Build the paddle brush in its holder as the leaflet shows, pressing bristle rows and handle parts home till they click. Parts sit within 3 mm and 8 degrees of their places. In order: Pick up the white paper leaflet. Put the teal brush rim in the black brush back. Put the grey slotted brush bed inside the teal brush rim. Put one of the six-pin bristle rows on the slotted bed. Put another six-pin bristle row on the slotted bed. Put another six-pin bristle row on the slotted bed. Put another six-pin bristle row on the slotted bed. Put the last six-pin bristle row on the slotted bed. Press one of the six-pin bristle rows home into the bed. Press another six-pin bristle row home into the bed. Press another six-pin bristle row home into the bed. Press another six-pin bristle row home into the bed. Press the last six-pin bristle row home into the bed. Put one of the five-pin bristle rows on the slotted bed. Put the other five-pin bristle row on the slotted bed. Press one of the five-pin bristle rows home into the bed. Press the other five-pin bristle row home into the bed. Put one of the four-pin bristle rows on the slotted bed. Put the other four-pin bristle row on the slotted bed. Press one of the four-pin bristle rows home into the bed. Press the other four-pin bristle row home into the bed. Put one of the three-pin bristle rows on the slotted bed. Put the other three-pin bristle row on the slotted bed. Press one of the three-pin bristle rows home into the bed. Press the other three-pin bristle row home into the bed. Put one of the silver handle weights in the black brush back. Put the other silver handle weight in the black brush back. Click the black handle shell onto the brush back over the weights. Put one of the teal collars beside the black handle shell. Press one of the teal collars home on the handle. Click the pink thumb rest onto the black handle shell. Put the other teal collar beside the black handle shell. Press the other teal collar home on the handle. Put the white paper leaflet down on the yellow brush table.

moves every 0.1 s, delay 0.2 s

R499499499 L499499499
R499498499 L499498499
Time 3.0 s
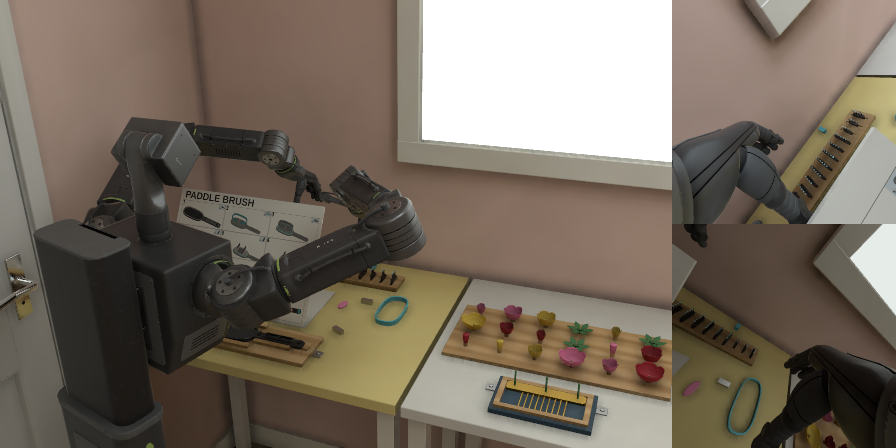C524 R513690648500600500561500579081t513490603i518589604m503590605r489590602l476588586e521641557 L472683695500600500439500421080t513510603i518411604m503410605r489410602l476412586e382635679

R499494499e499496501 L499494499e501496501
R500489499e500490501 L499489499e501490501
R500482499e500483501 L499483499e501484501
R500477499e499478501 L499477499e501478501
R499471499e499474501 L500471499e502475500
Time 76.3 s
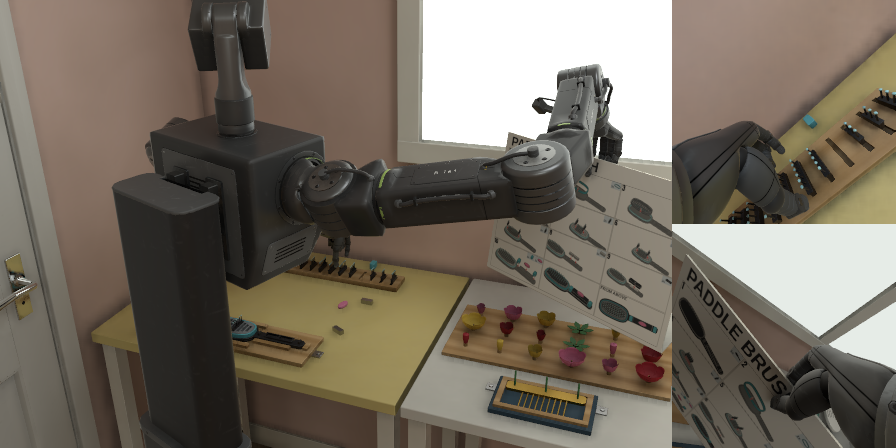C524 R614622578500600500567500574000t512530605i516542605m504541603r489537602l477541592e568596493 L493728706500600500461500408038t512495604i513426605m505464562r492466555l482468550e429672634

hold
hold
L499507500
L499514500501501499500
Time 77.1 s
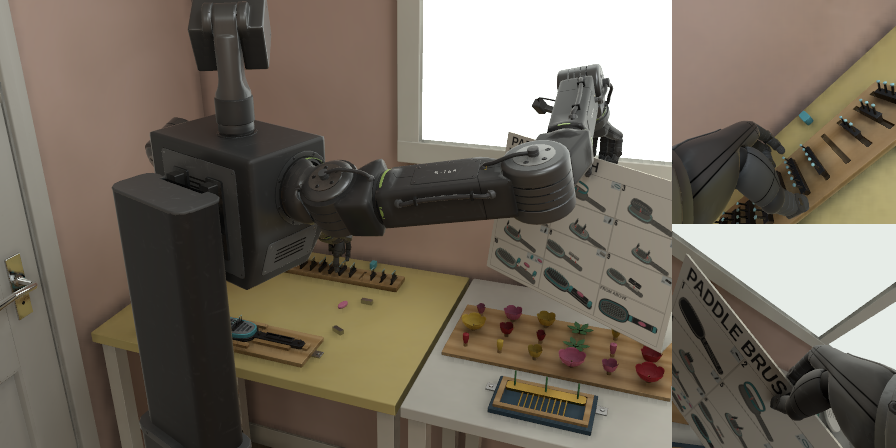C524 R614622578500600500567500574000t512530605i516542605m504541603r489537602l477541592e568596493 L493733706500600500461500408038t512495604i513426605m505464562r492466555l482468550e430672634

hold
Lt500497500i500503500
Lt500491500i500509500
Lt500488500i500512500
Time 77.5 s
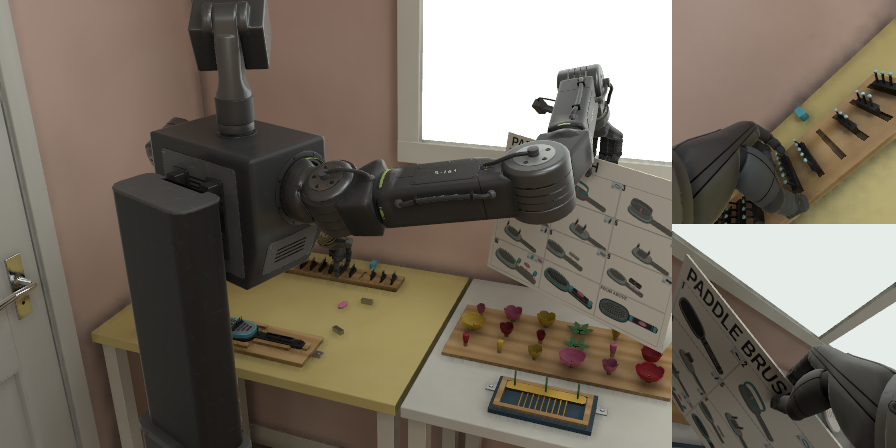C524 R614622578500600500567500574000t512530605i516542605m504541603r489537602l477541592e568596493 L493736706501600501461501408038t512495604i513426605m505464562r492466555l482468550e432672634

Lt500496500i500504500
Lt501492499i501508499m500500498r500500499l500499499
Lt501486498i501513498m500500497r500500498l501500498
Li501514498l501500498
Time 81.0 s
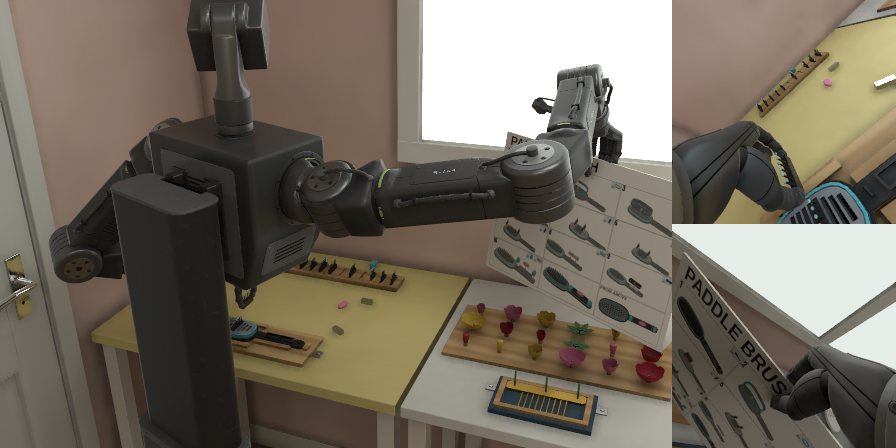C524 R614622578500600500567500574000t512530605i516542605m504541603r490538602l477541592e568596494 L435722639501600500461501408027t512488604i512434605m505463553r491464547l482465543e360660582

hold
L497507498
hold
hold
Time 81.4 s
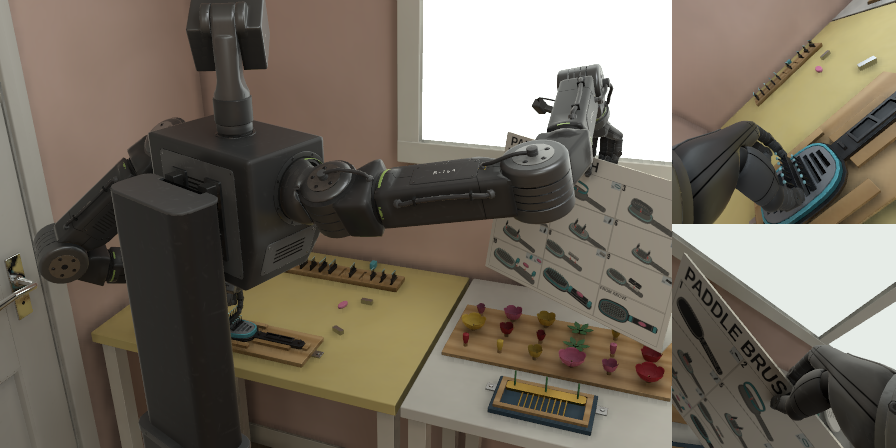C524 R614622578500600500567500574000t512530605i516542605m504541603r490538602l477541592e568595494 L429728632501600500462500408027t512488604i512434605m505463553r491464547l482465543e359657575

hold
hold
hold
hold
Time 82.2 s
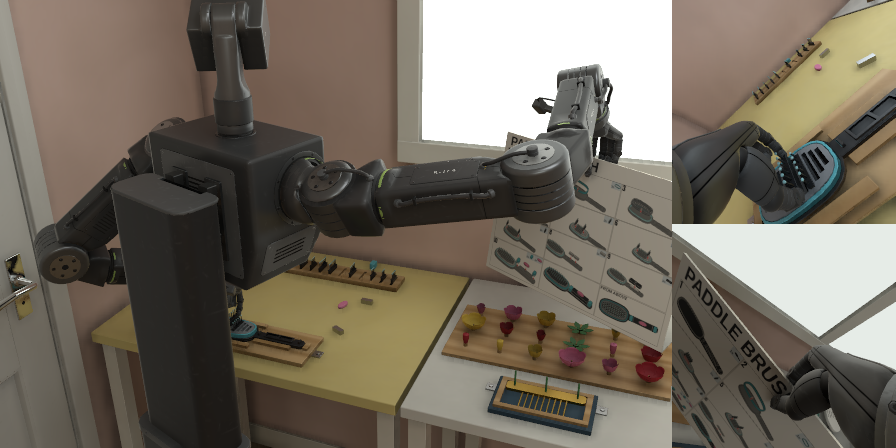C524 R614622578500600500567500574000t512530605i516542605m504541603r490538602l477541592e568595494 L429729632501600500462500408027t512488604i512434605m505463553r491464547l482465543e359657574

L500505499
L499506500
L499506500
L499505500
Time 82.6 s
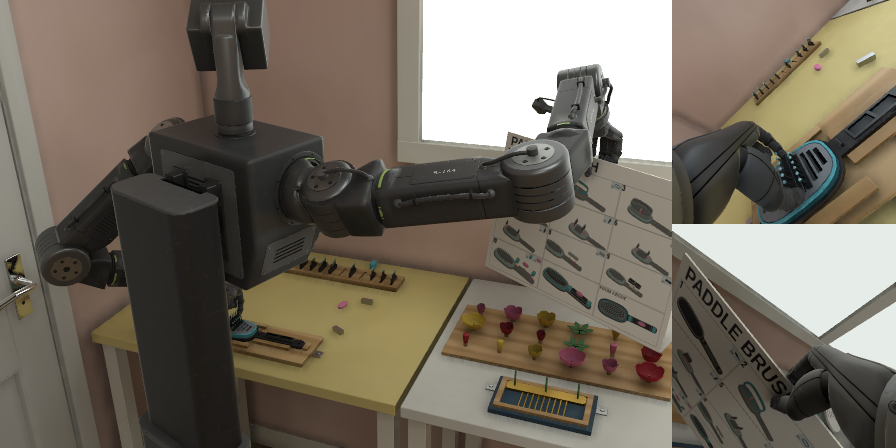C524 R614622578500600500567500574000t512530604i516542605m504541603r490538602l477541592e568595494 L429730632501600501461502408027t512488604i512434605m505463553r491464547l482465543e360658573

L499503500
hold
hold
hold
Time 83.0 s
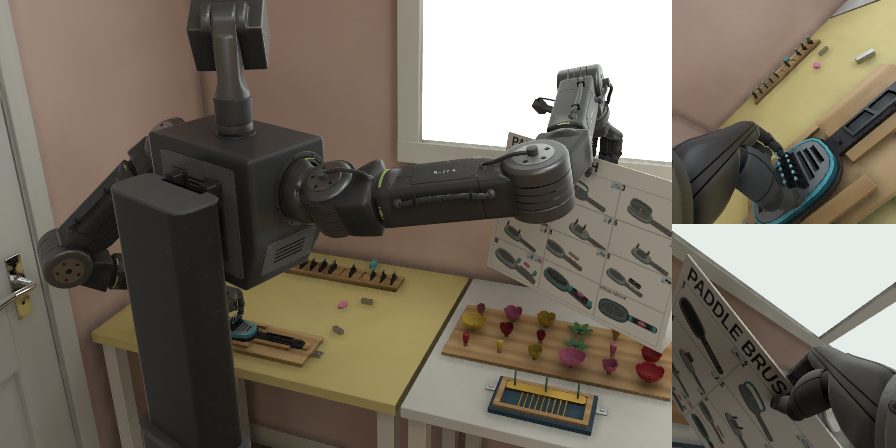C524 R614622578500600500567500574000t512530604i516542605m504541603r490537602l477541592e568595494 L429732632501600502462502408027t512488604i512434605m505463553r491464547l482465543e361659573

Lt501492499i501508499
Lt501500500i500501500
Lt500501500i500499500
Lt500501500i500498500
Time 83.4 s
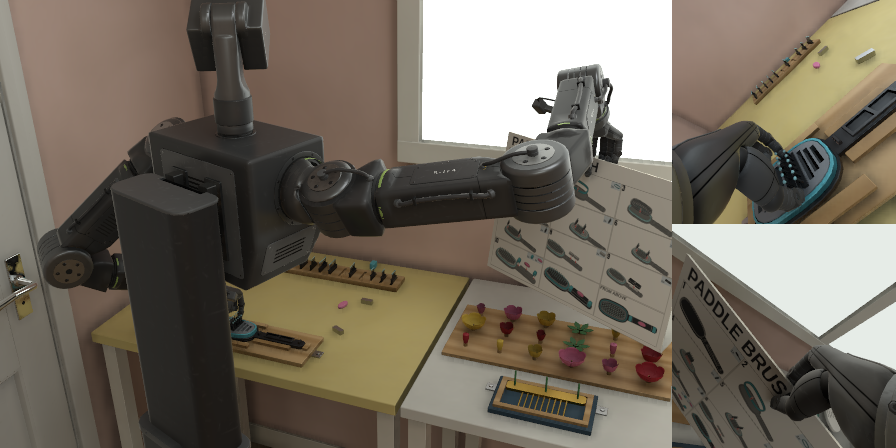C524 R614622578500600500567500574000t512530604i516542605m504541603r490537602l477541592e568595494 L429732632501600502462502408027t512488604i512434605m505463553r491464547l482465543e361659573

Lt500502500i500498500
Lt500502500i500498500
Lt500505500i500495500m500501503r500502502l500502502
Lt500503500m500501506r500501502l500501502
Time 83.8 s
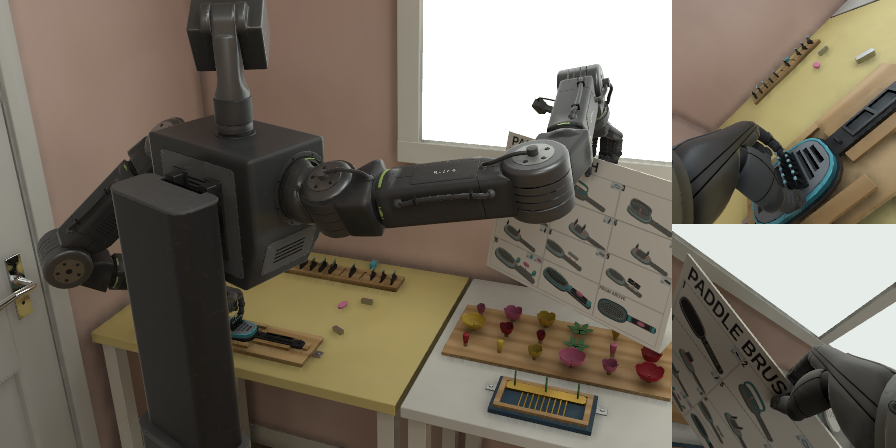C524 R614622578500600500567500574000t512530604i516542605m504541603r490537602l477541592e568595494 L429732632501600502462502408031t512490604i512432605m505463553r491464547l482465543e361659573

Lm500501506r500502505l501502505
Lt501500500m500500505r500500504l501501503
L498498500t501500500m500500504r500500503
L498495500r500500502l500500501
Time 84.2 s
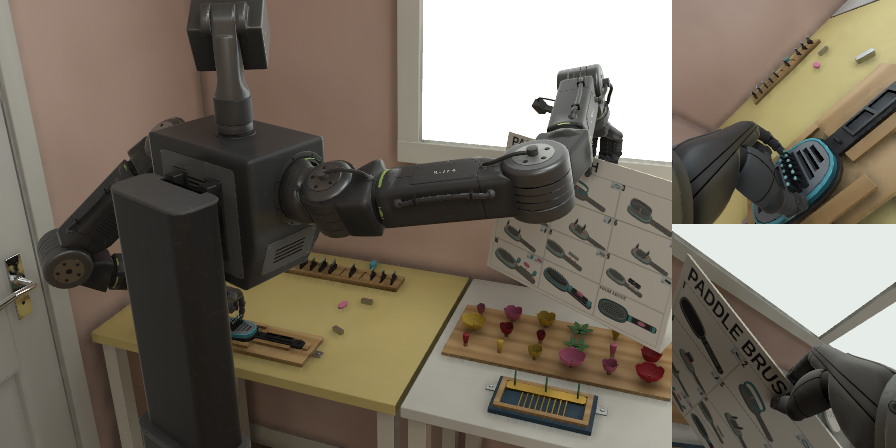C524 R614622578500600500567500574000t512530604i516542605m504541603r490537602l477541592e568595494 L429732632501600502462502408036t512494604i512427605m505464558r491465550l482466545e361659573

L499490500l500500501
L499485499r500500502l500500501
L503482504t500502500i500499500l500500501
L509480513l500500501
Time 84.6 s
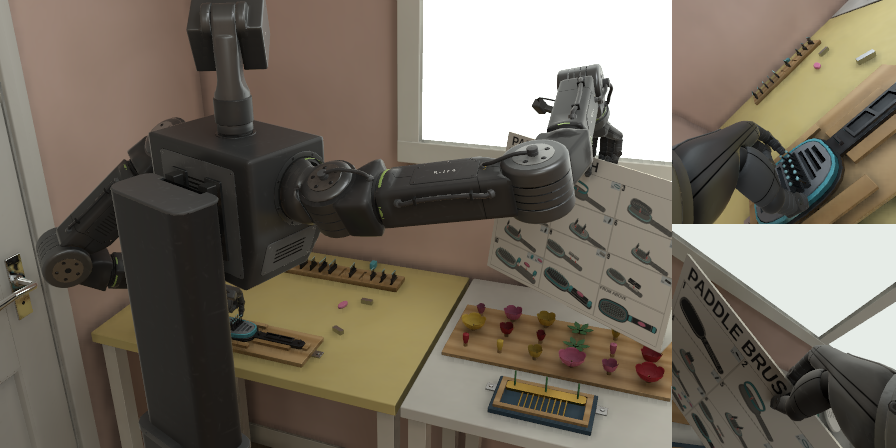C524 R614622578500600500567500574000t512530604i516542605m504541603r490537602l477541592e568595494 L429731632501600502462502408036t513494604i512427605m505464562r491466553l482467548e360658573

L518484526l501500501
L527489539r500501501l501500501e515524542
L534495548e523530550
L537498553e530531553
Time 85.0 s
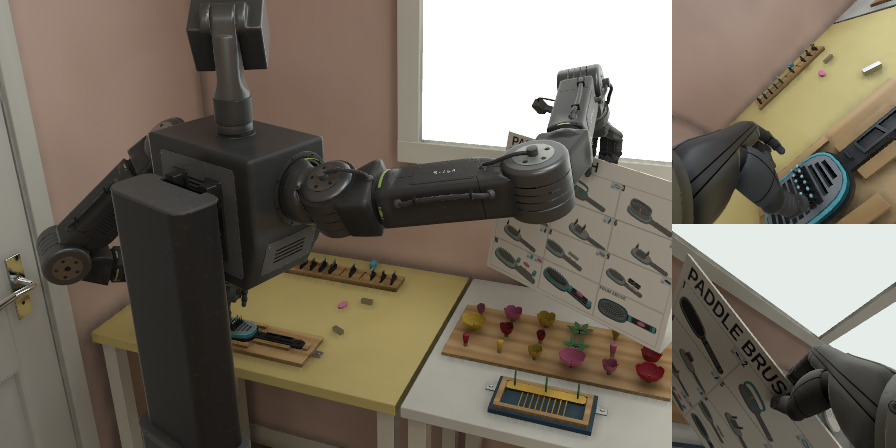C524 R614622578500600500567500574000t512530604i516542605m504541603r490537602l477541592e568595494 L432725635501600502462502408038t512496604i512426605m505464562r491466555l482467549e360659577

L539499554e535529552
L539499554499500500500
L539498554
L538497554
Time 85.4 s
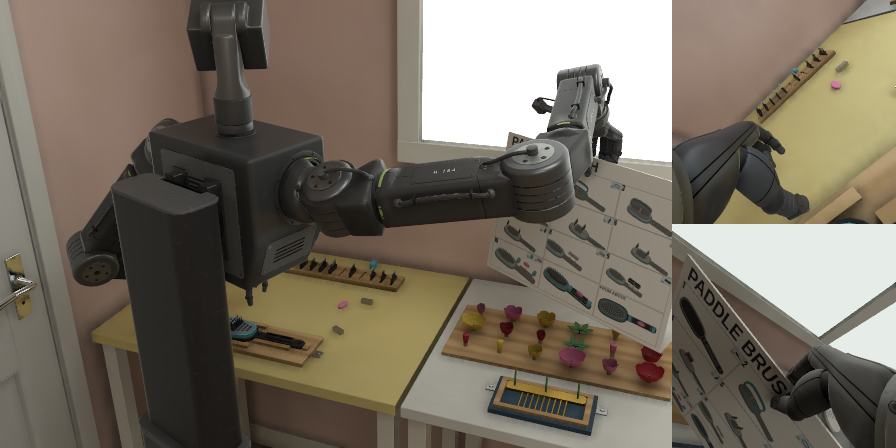C524 R614622578500600500567500574000t512530604i516542605m504541603r490537602l477541592e568595494 L444724652500600501462501408038t513496604i512426605m505464562r491466556l482467550e369669593

L538498554
L539498554
L539499553
L539498553
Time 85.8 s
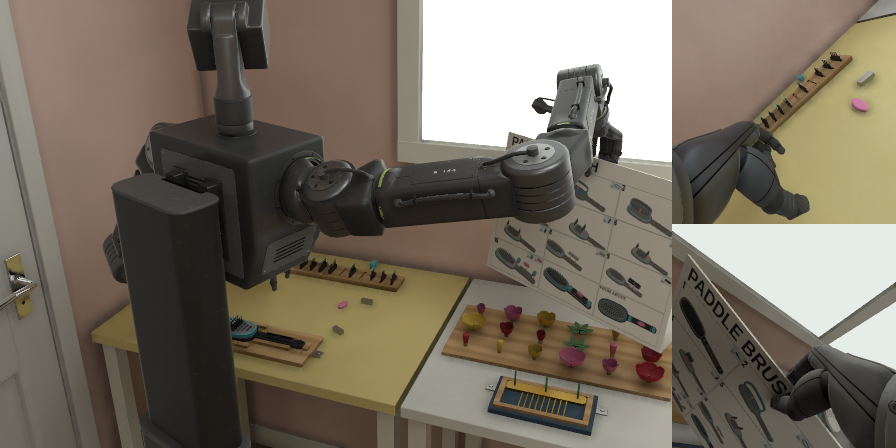C524 R614622578501600500567500574000t512530604i516542605m504541603r490537602l477541592e568595493 L457724670500600500462500408038t513496604i512426605m505464562r491466556l482467550e382675609

L539498553
L539498554
L539499553
L538500552
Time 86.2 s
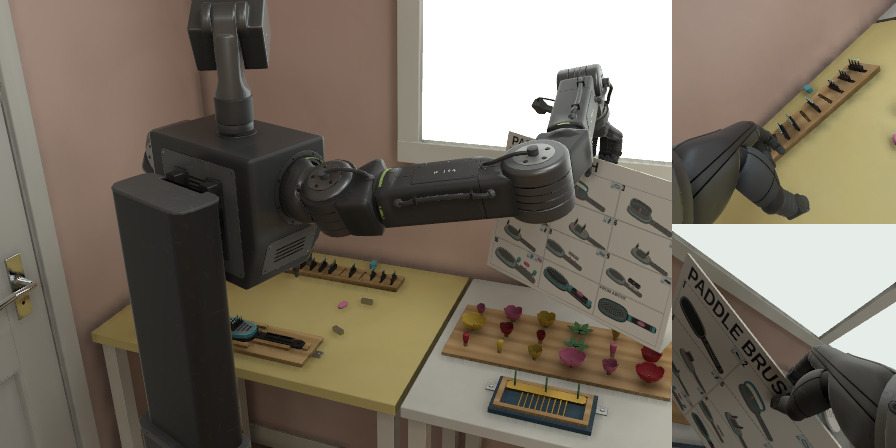C524 R614622578501600500567500574000t512530604i516542605m504541603r490537602l477541592e568595493 L470724688500600500462500408038t513496604i512426605m505464562r491466556l482467550e399677622

L532505544
L523513531
Rt501515495r500498499 L513516517
L505512507
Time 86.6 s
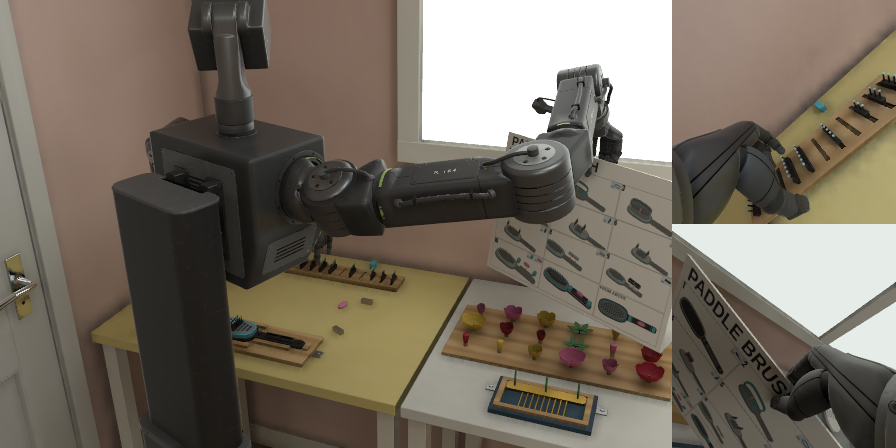C524 R614622578501600500567500574000t512530604i516542605m504541603r490537602l477541592e568595493 L482724705500600500462500408038t513496604i512426605m505464562r491466556l482467550e417673633

hold
L499502499500500500500
hold
hold
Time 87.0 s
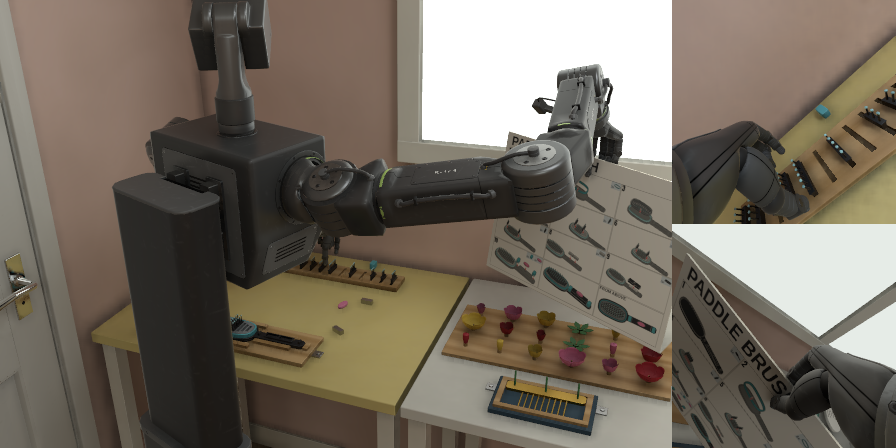C524 R614622578500600500567500574000t512530605i516542605m504541603r489538602l477541592e568596493 L486728710500600500462500408038t513496604i512426605m505464562r491466556l482467550e423672635

hold
hold
hold
L498499500
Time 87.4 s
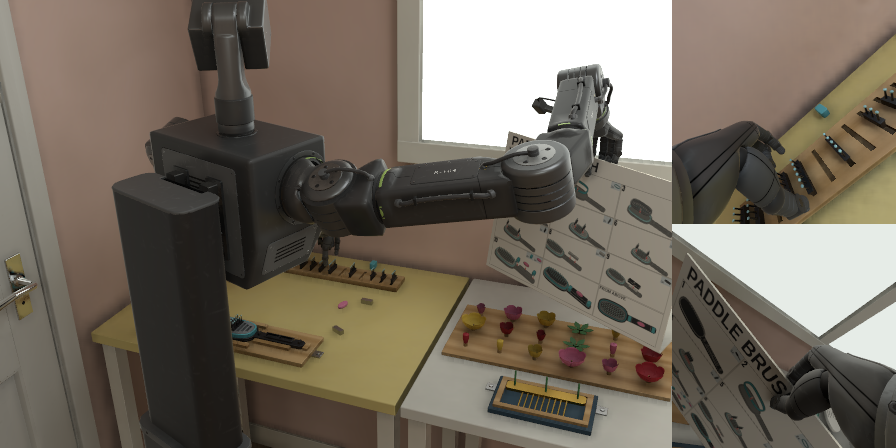C524 R614622578500600500567500574000t512530605i516542605m504541603r489538602l477541592e568595493 L486728709500600500462500408038t513496604i512426605m505464562r491466556l482467550e424672635

hold
hold
hold
L499506499
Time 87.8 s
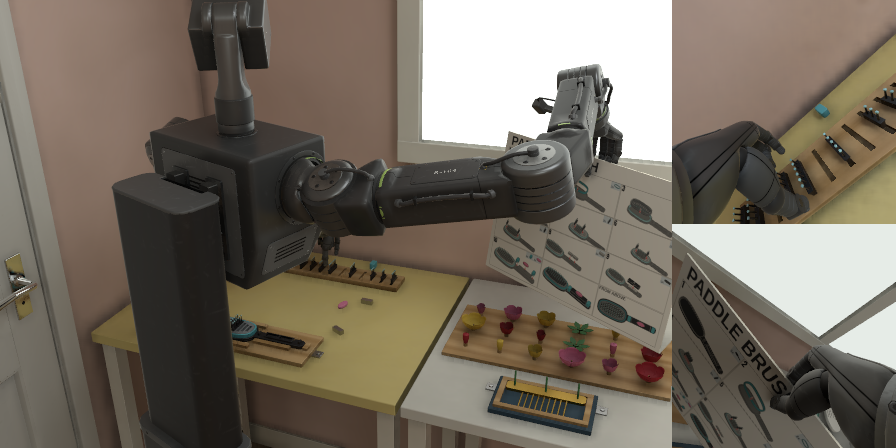C524 R614622578500600500567500574000t512530605i516542605m504541603r489538602l477541592e568595493 L486728709500600500462500408038t513496604i512426605m505464562r491466556l482467550e424672635

L500513499500501500500
L500520499
L500521499
L499515500
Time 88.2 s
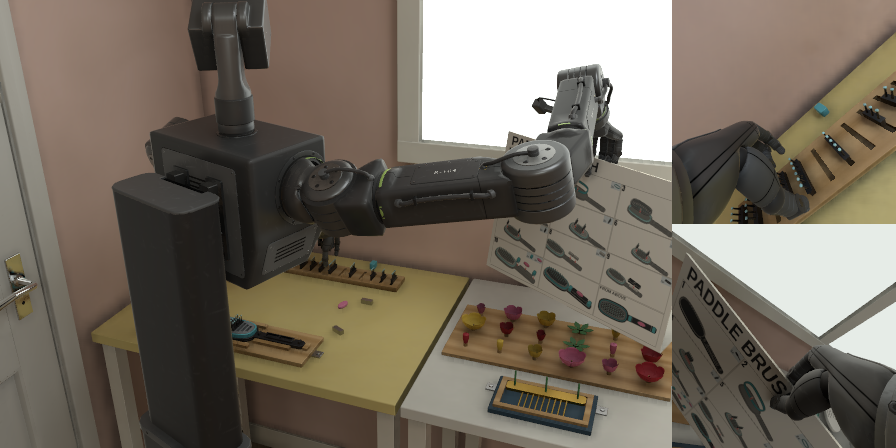C524 R614622578500600500567500574000t512530605i516542605m504541603r489538602l477541592e568595493 L486730709500600500461500408038t513496604i512426605m505464562r491466556l482467550e424672635

L498508500
hold
Lt500496500i500502500
Lt500491500i500508500
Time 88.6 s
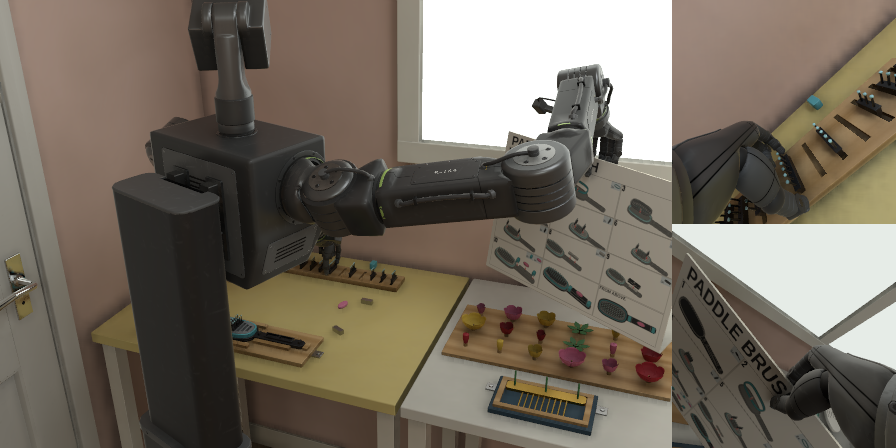C524 R614622578500600500567500574000t512530605i516542605m504541603r489538602l477541592e568595493 L486736710500600500461500408038t513496604i512426605m505464562r491466556l482467550e427671635

Rt500515494 Lt500488500i500511500
Lt500499500i500501500
Lt501494500i501505500m500500499r500500499
Lt501488499i502511499m500500497r500500497l500500498
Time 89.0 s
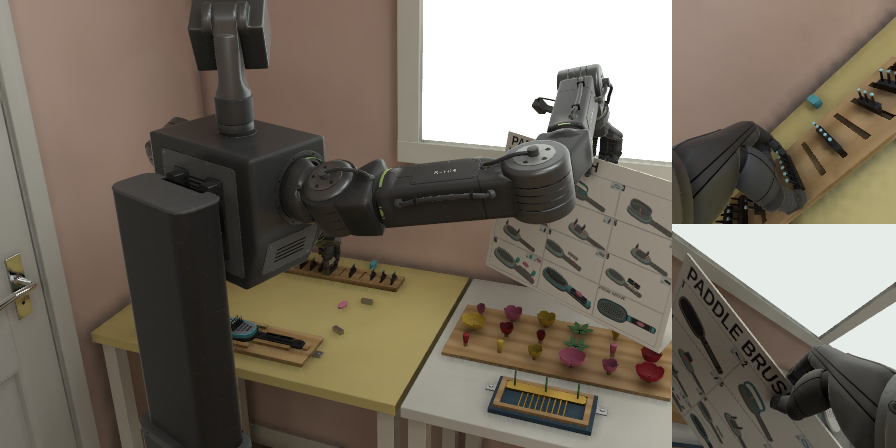C524 R614622578500600500567500574000t512530605i516542605m504541603r489538602l477541592e568595493 L486736709500600500461500408028t513489604i512433606m505464562r491466556l482467550e427671635

Lt501485498i502515498
Lm500500497l501500498
Lt501484497i501516497m500500497r500500498l501500498
Lr500500498
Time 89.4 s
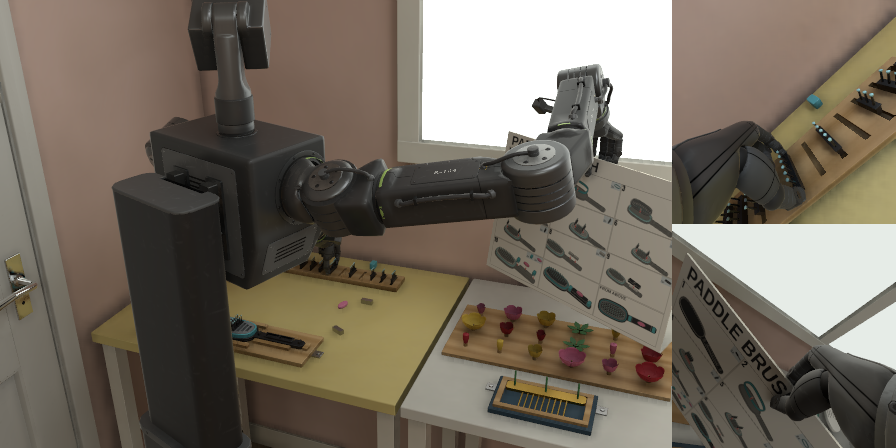C524 R614622578500600500567500574000t512530604i516542605m504541603r489538602l477541592e568595493 L486736710500600500461500408026t513488605i513433606m505464560r491466553l482467548e427671635

Lm500500497r500500498l500500498
Lr500500498l500500498
hold
L499497499m500499498r500499498l500499498
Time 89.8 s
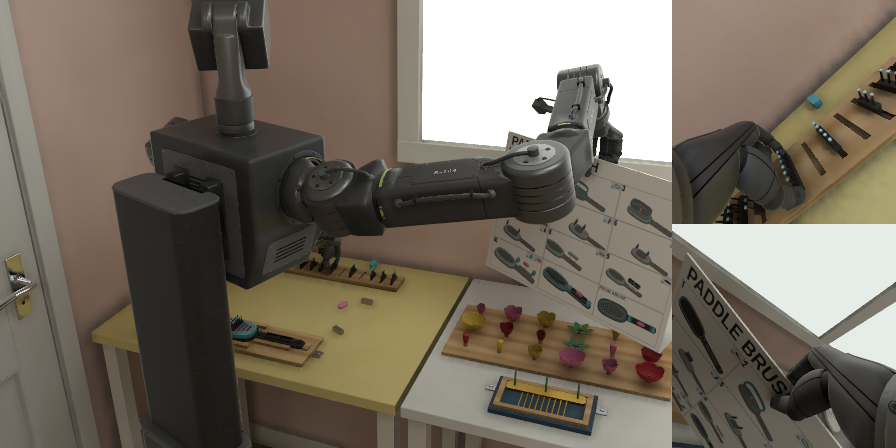C524 R614622578500600500567500574000t512530604i516542605m504541603r489538602l477541592e568595493 L486736710500600500461500408026t513487604i513434606m505464556r492467551l482467546e427671635

L499494499
L499490499
L498485500m500499499r500499499l500499499
L496476498
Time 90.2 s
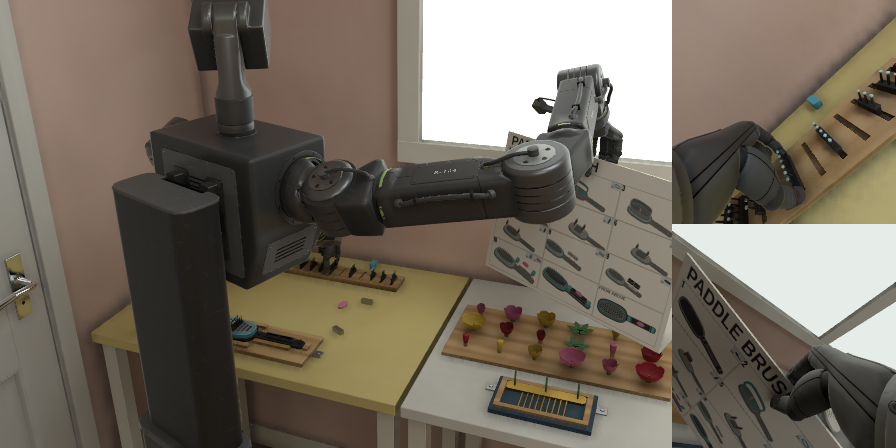C524 R614622578500600500567500574000t512530604i516542605m504541603r489538602l477541592e568595493 L486735709500600500461500408026t513487604i513434605m505463554r492466549l482466544e426671635

L493465493
L484463481e466505495
L473472466r500499499
L462483453
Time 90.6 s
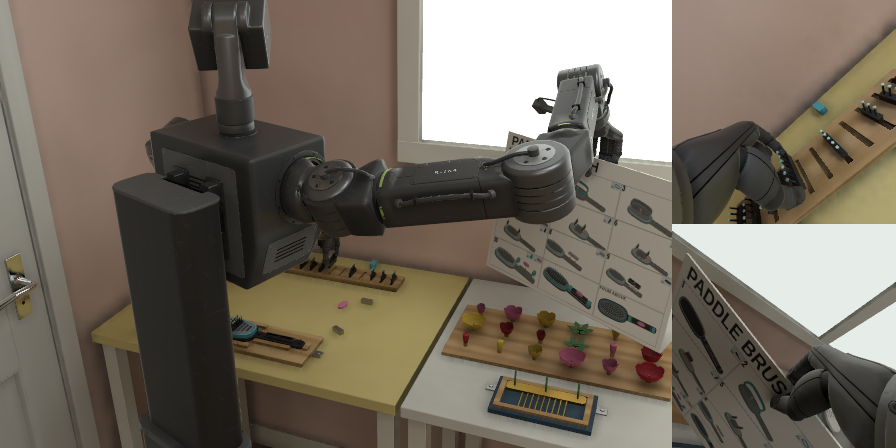C524 R614622578500600500567500574000t512530604i516542605m504541603r489538602l477541592e568595493 L485729709500600500461500408027t513487604i513434605m505462553r492465548l482465543e423672635

L456492445
L454497442
L453500441
L453501442499500500500
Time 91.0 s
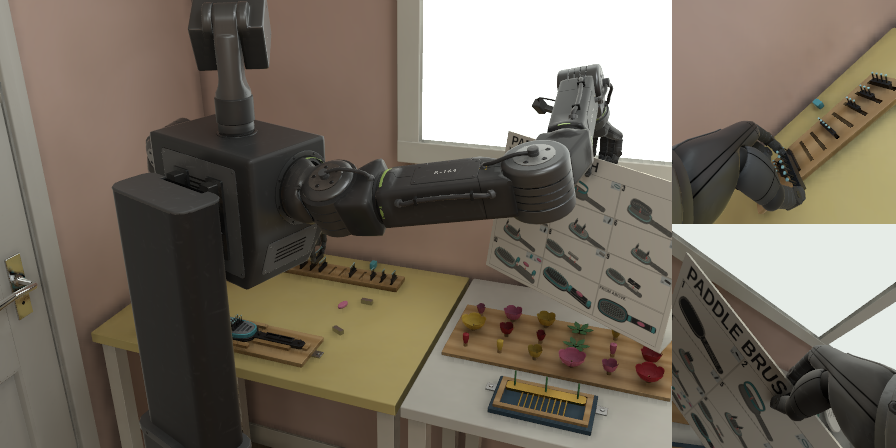C524 R614622578500600500567500574000t512530604i516542605m504541603r489538602l477541592e568596493 L476721696500600501461501408027t513487604i513434605m505462553r492464547l482465543e406675628

L453501442
L453500442
L454501441
L454500441e451479456
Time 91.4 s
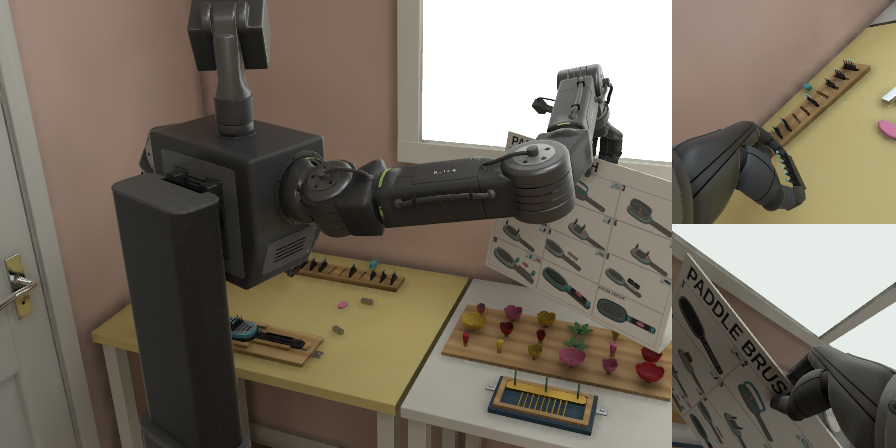C524 R614622578500600500567500574000t512530604i516542605m504541603r489538602l477541592e568595493 L461721677500600501461501408027t513487604i513434605m505462553r492464547l482465543e387676615

Rt499515494r501497498 L453501441e453474454
L453500442e456469452
L453501442e460465448
L455504444e466464446
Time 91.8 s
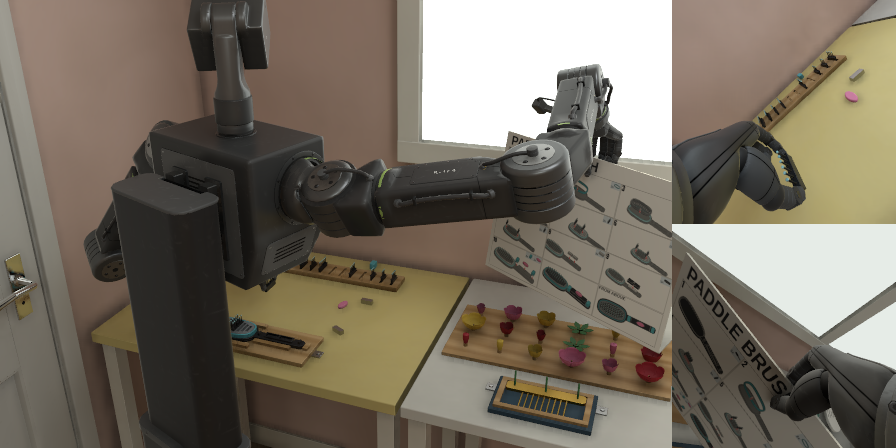C524 R614622578500600500567500574000t512530604i516542605m504541603r489537602l477541592e568596493 L446721658500600501461501408027t513487604i513434605m505462553r492464547l482465543e371670600

L458509447e474465447
L466516457e485474456
L477522472
L488522486
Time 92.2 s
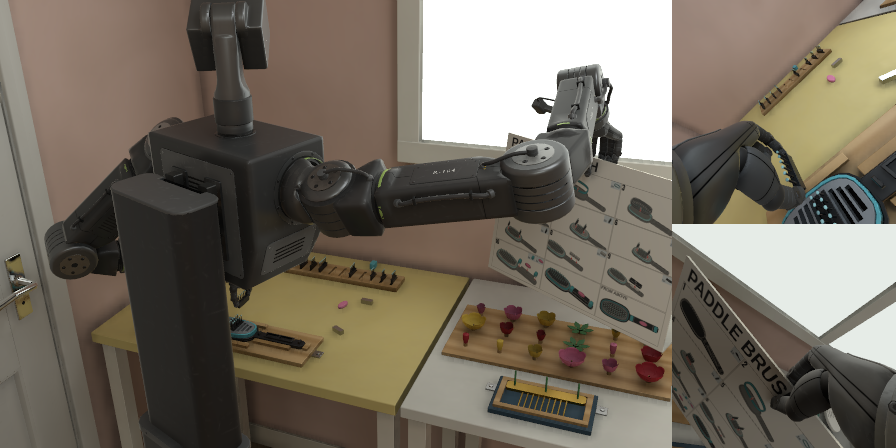C524 R614622578500600500567500574000t512530604i516542605m504541602r489537602l477541592e568595494 L432722640500600500461500408027t513487604i513434605m505462553r492464547l482465543e359658582

hold
L498507498
L498502499
hold
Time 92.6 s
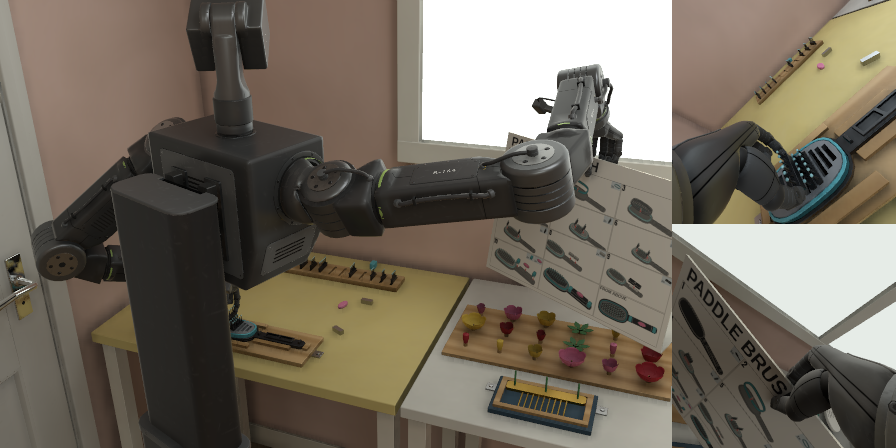C524 R614622578500600500567500574000t512530604i516542605m504541602r489537602l477541592e568595494 L427728633500600500461500408027t513487604i513434605m505462553r492464547l482465543e358655575

hold
hold
hold
hold
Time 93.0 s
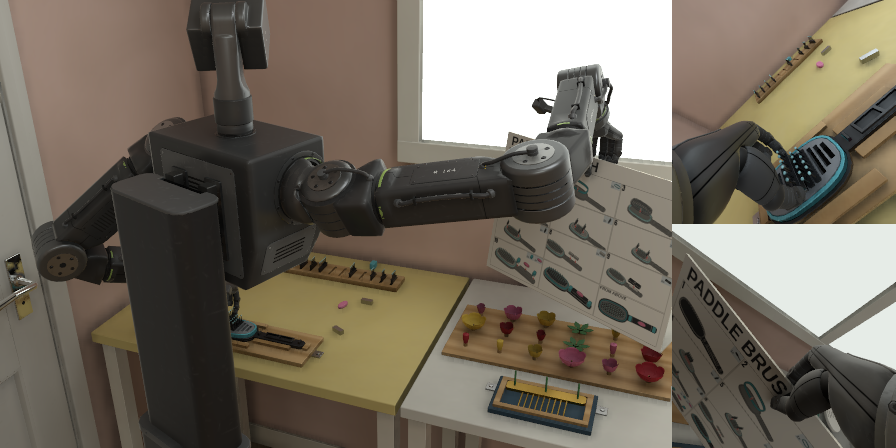C524 R614622578500600500567500574000t512530604i516542605m504541602r489537602l477541592e568595494 L426729633500600500461500408027t513487604i513434605m505462553r492464547l482465543e358656574

hold
L499501500
L498503500500500499500
L497504500
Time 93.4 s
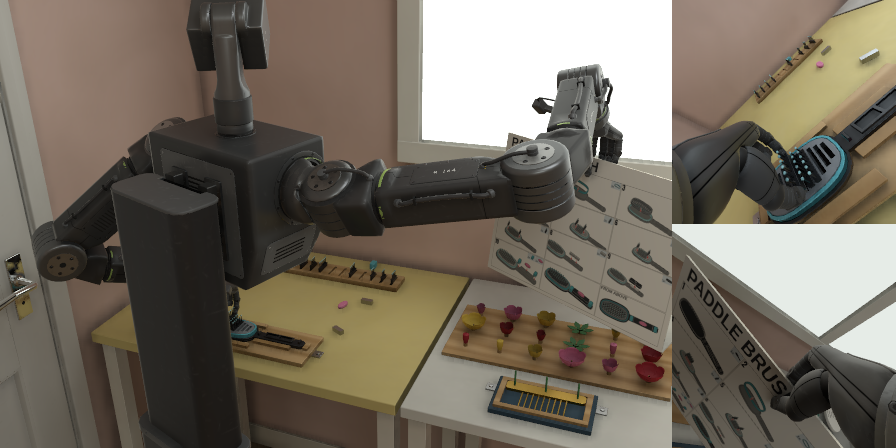C524 R614622578500600500567500574000t512530604i516542605m504541602r489537602l477541592e568595494 L426729633500600500461500408027t513487604i513434605m505462553r492464547l482465543e358655574

L497505500
L498506500500500499500
L499507500
L499505500
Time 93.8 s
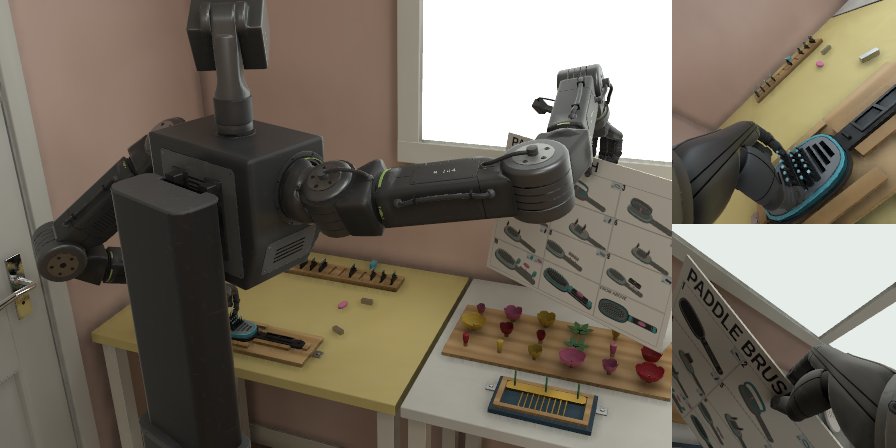C524 R614622578500600500567500574000t512530604i516542605m504541602r489537602l477541592e568595494 L426730633501600500461500408027t513487604i513434605m505462553r492464547l482465543e358656574

L499503500
hold
hold
Lt501488498i501512498
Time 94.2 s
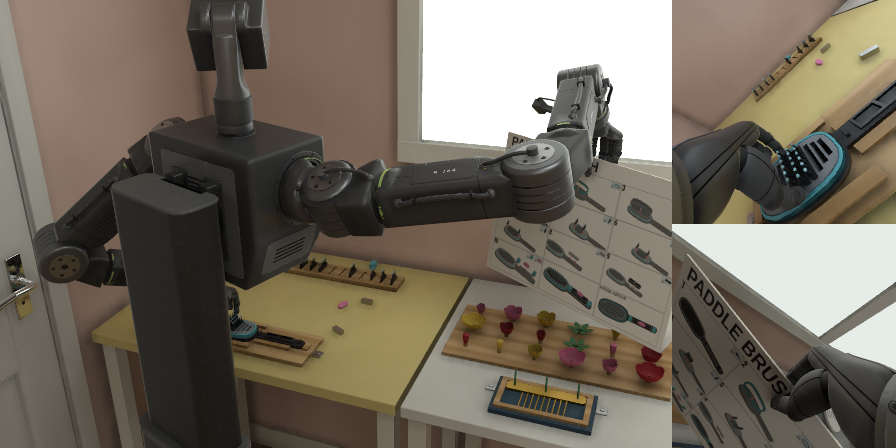C524 R614622578500600500567500574000t512530604i516542605m504541602r489537602l477541592e568595494 L426732633501600500461500408027t513487604i513434605m505462553r492464547l482465543e359656574

Lt500496500i500504500
Lt500501500i500499500
Lt500501500i500499500
Lt500502500i500498500
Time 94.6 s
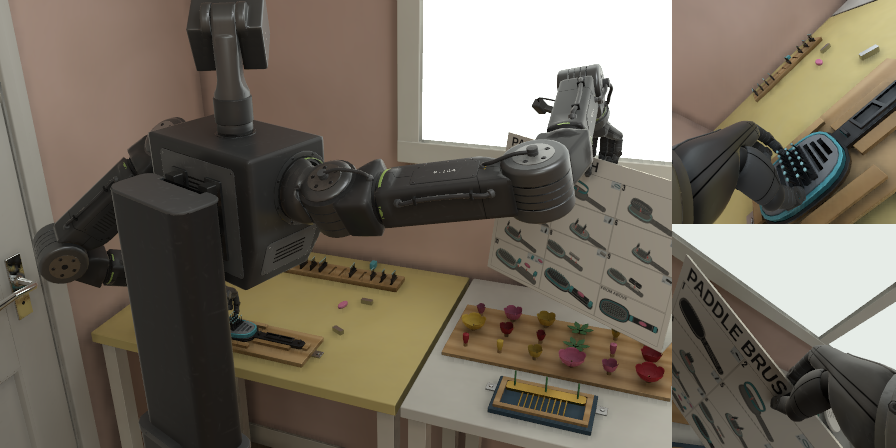C524 R614622578500600500567500574000t512530604i516542605m504541602r489537602l477541592e568595494 L426732633501600500461500408027t513488604i513433605m505462553r492464547l482465543e359656574

Lt500502500i500498500
Lt500505500i500495500m500500501r500501501l500500501
Li500496500m500501504r500502503l501502502
Li500498500m500500505r500501505l500502504
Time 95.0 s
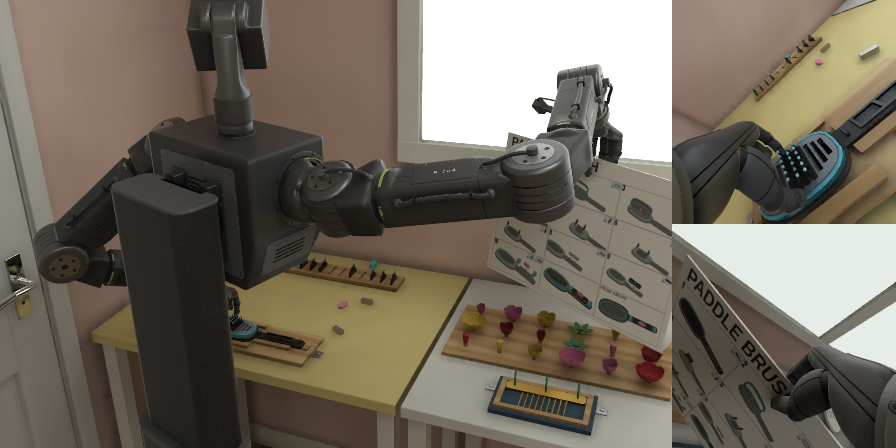C524 R614622578500600500567500574000t512530604i516542605m504541602r489537602l477541592e568595494 L426732633501600500461500408031t513490604i513431606m505462553r492464547l482465543e359656574

Lm500500505l500501503
Lm500500505r500500502
L499497500m500501504r500500502l500500501
L499493500l500500501
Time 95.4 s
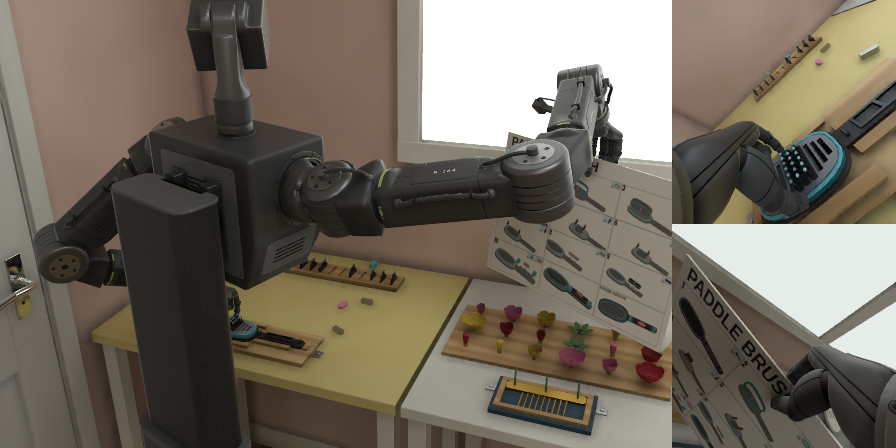C524 R614622578500600500567500574000t512530604i516542605m504541602r489537602l477541592e568595494 L426732633501600500461500408037t513494604i513427606m505462558r492466552l482467546e359656574

L498487500r500500502
L500483501t500501500i500499500m500500501r500500502l501500501
L505480509l501500501
L512481519l500500501
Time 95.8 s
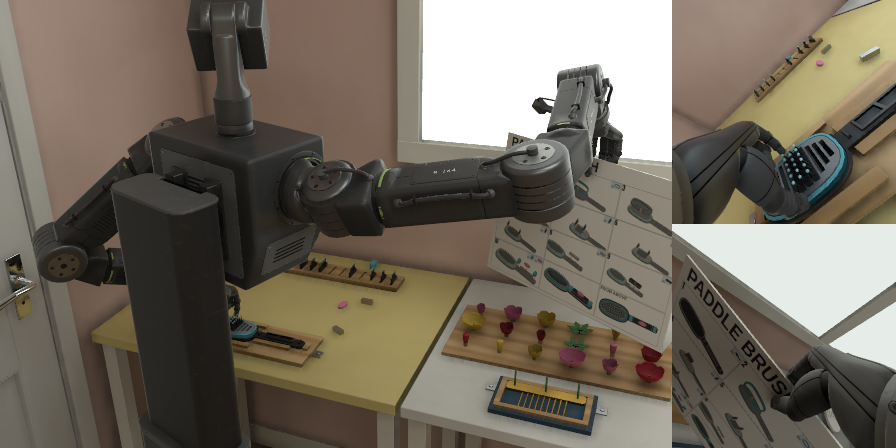C524 R614622578500600500567500574000t512530604i516542605m504541602r489537602l477541592e568595494 L426730633501600500461500408037t513495604i513427606m505463562r492466554l482467548e358656574

L521487534i500499500l500500502
L529493545e516526549
L534497552e524530555
L536498554e529528555
